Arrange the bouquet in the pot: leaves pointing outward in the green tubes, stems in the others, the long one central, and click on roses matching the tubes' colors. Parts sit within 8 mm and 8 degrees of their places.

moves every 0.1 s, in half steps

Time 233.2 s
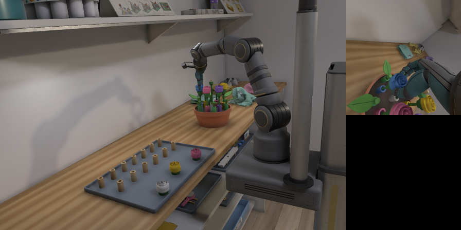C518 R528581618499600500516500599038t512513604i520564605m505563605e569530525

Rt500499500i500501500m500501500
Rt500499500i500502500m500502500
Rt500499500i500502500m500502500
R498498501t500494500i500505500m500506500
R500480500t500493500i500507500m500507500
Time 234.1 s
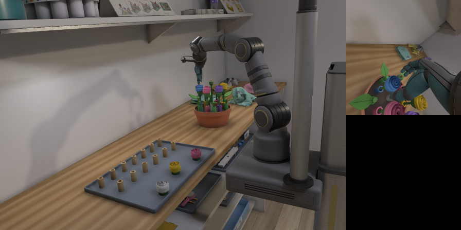C518 R528573617499600500516500599053t513506604i520572605m505572605e569529524

R478470420500498500500
R471494393500496500500
R467514379499494498500
R466530372
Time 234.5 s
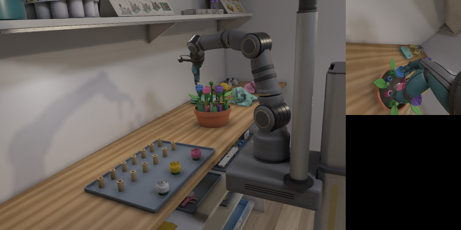C518 R523571598499600500514500599053t513506604i520572605m506572605e573525513

R465538370499496498500
R466540372500496500500
R465542373500494500500
R465542373
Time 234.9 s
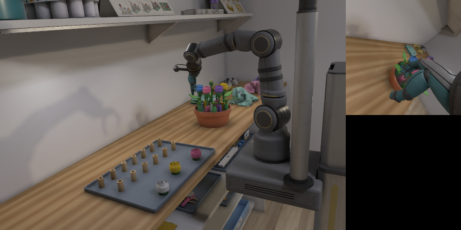C518 R516578575499600501511499599053t513506604i520572605m506572605e578523502

R466544375497496500500
R468542374497496500500
R468542374499494498500
R466542372499494498500
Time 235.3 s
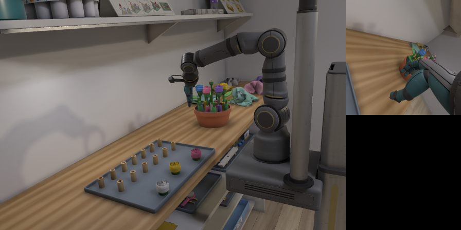C518 R510585553499600501508499600053t513506604i520572605m506572605e582523497

R465542373
R465544373497496500500
R466544375497496500500
R466542375499494498500
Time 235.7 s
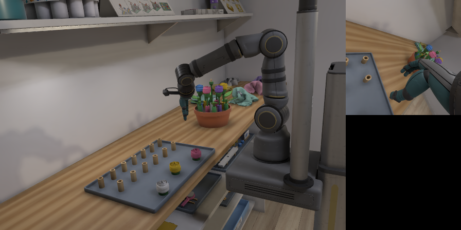C518 R504593531500600500506500600053t513506604i520572605m506572605e580523496

R466542375499494498500
R465542373
R465542373498496501500
R467542379498496501500
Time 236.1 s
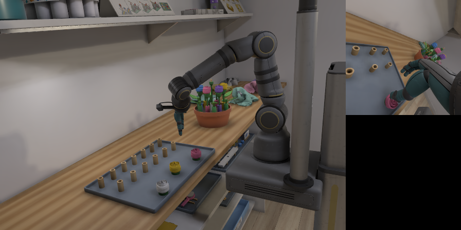C518 R499599511500600501503499600053t513506604i520572605m506572605e572523499

R469540387498494501500e422520521
R471536400
R475532412499496498500
R479530429
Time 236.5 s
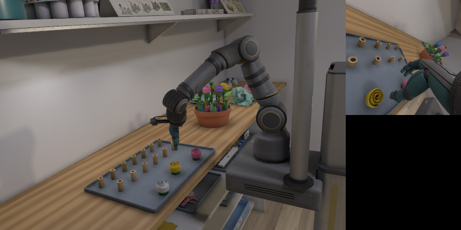C518 R493607491500600501500499600053t513506604i520572605m506572605e559527502

R485528444
R491524462498498501500
R495520479
R499516491
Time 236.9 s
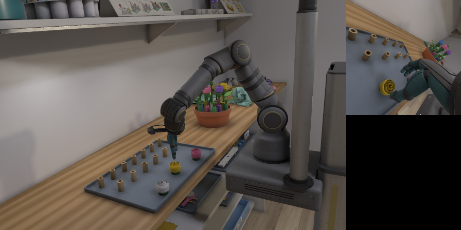C518 R491611485500600500500500600053t513506604i520572605m506572605e551531501

R499514498
R498512501
R500510503
R501508502
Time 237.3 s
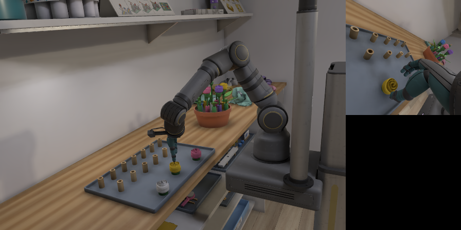C518 R491613484500600500499500600053t513506604i520572605m506572605e550531501

R501508502
hold
R500504503
hold
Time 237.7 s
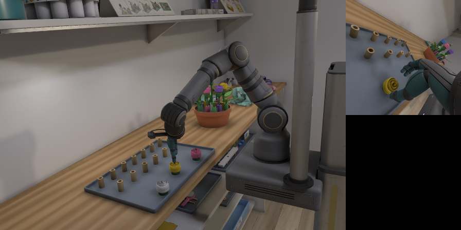C518 R491614484500600500499500600053t513506604i520572605m506572605e549532501

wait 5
R502498503
hold
hold
hold
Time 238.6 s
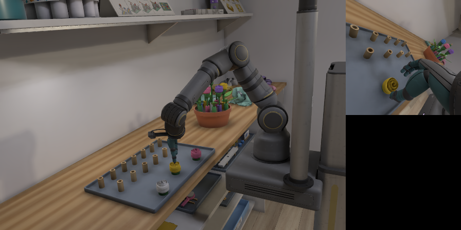C518 R491614484500600500499500600053t513506604i520572605m506572605e550532501

R500512503
R500524503
R500534503
R500538503
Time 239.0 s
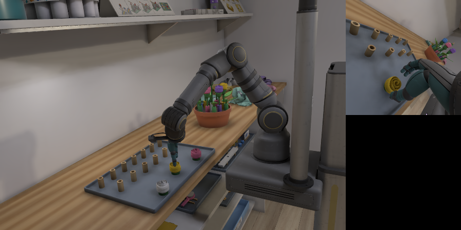C518 R491617484500600500499500600053t513506604i520572605m506572605e548533501

R500534503
R501526502t500503500i500496500m500497500
R501516502t500505500i500494500m500495500
R500508503t500505500m500495500
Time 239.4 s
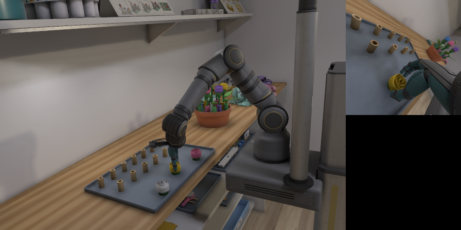C518 R491623484500600500499500600046t513509605i520568605m506569605e546534501

R500504503t500505500i500495500m500495500
Rt500504500i500495500m500495500
Rt500504500i500495500m500495500
Rt499500500i499500500m500499500
Rt500512498i499496499m500495498
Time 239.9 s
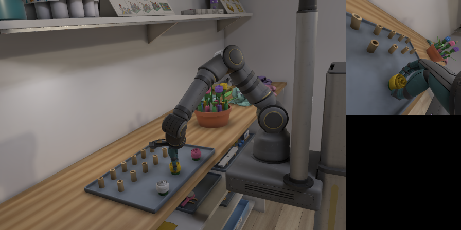C518 R491623485500600500499500600040t513511605i520564605m506564606e545535501

Rt502525494i499490498m499490496
Rt503533490i499485497m499485495
R502496503i499485497
R502482506t503532490i498483496m500483495
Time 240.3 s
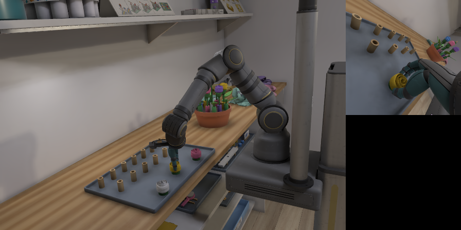C518 R491623485500600500499500600036t513515604i520564605m505564605e545534501

R505464514
R510446539
R520438567
R528436595
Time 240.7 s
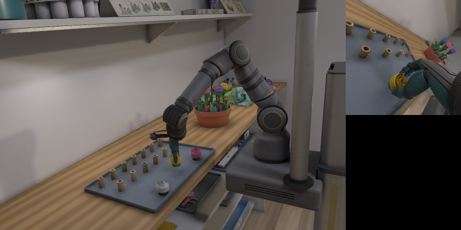C518 R493616490500600500499500600036t513514604i520563605m505563605e553530502

R533440613
R537444623
R537446626
R538446627
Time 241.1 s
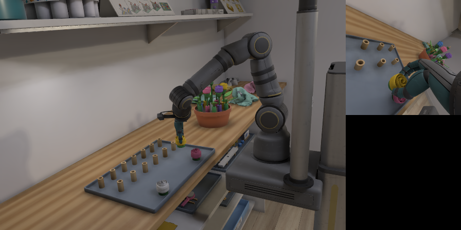C518 R499606510500600499499501600036t513514604i520563605m505563605e570524500

R538448627
R538448627
R535448627
R537448626
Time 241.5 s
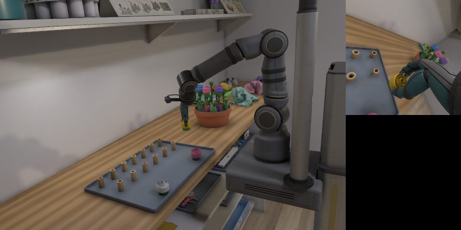C518 R505597531500600499499501600036t513514604i520563605m505563605e581523495

R537446626502500499500
R538448627
R536448628
R536448628
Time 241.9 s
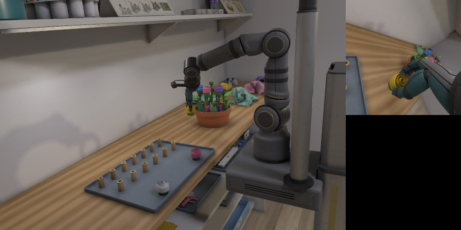C518 R512588553500600499499501600036t513514604i520563605m505563605e584523494

R537448626
R537448626
R537448626
R535448627
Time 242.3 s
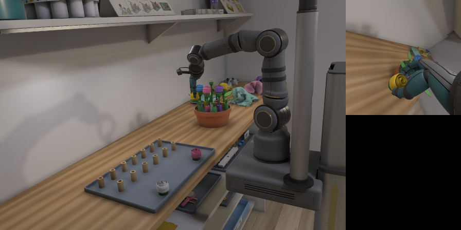C518 R519578575500600499499501600036t513514604i520563605m505563605e581522499

R537448626
R537448626
R538450627
R536452628
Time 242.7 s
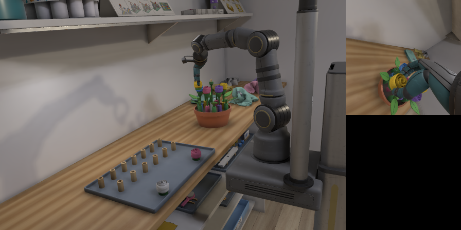C518 R525569596500600499499501600036t513514604i520563605m505563605e576524508

R536456628
R536464624
R535476620
R531496607e485542586
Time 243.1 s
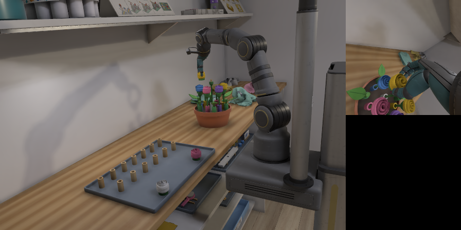C518 R532563618501600499499501600036t513514604i520563605m505563605e570529523

R527514591
R520530567
R513538542
R505538521
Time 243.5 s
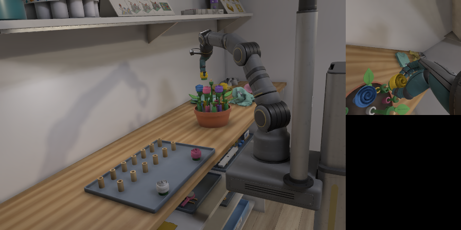C518 R536567631501600500499500600036t513514604i520563605m505563605e569535534

R501532509
R500524503
R500516500
R500512500
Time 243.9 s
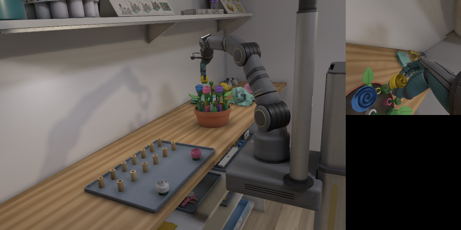C518 R536572632500600500499500600036t513514604i520563605m505563605e569535534

R500510500
R498510501
R498506501
R500506500
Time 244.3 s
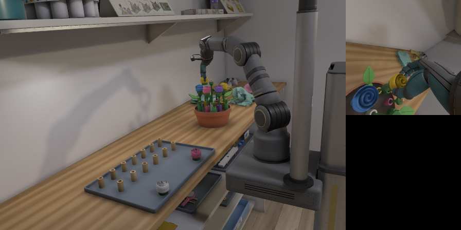C518 R536573632500600500499500600036t513514604i520563605m505563605e569534534

R500504500
hold
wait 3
R499500498
hold
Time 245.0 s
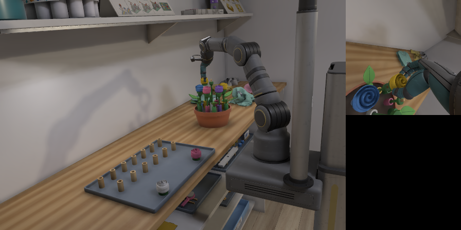C518 R536574632500600500499500600036t513514604i520563605m505563605e569534534

hold
hold
R499506498500500503500
R499514498
R499520498
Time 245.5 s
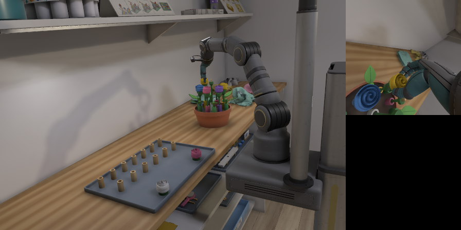C518 R536575631500600500499500600036t513514604i520563605m505563605e570534533

R499524498
R499524498
R500524500
R500524500
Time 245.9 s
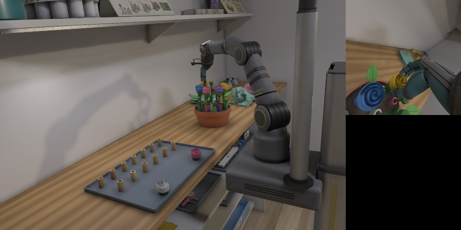C518 R536579631499600500499500600036t513514604i520563605m505563605e570534533

R500526500
R500522500
R500520500
R500518503498502501500
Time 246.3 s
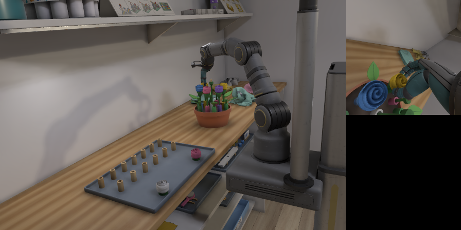C518 R536581631499600501499499600036t513514604i520563605m505563605e570533533

hold
R500510503
R498502501t502532489m500485495
R498494501
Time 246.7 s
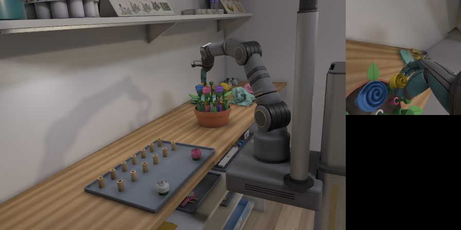C518 R536581631498600500500500600036t513514604i520563605m505563605e570534533

R498486501
R500486500
hold
hold
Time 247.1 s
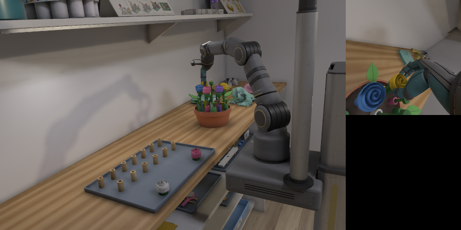C518 R536579631499600500500500600036t512514604i520563605m505563605e570534533

hold
R500504500
R500508500t502525494i498487498m500488497
R500510500t500509499i499496499m500496499
R498508501t500499500i500501500m500501500
